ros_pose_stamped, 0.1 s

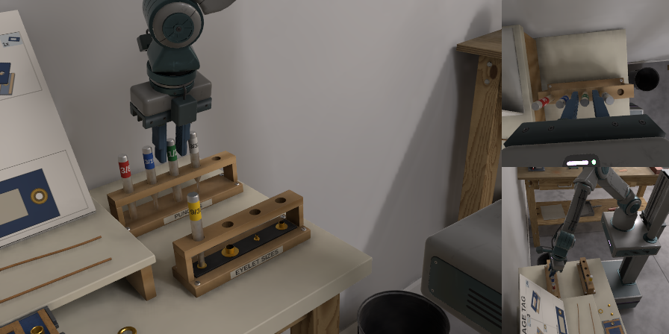R 541 369 105, 28 2 -96, 7 -100 0, 26. Camera -175 662 448, 76 -47 -45, -55 -83 -6
pose: {position: {x: 0.5411, y: 0.3690, z: 0.1051}, orientation: {x: -0.990, y: -0.035, z: -0.140, w: 0.004}}
gripper: {position: 0.0258}

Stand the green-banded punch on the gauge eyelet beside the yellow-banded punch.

pose: {position: {x: 0.5409, y: 0.3689, z: 0.1055}, orientation: {x: -0.990, y: -0.033, z: -0.140, w: 0.003}}
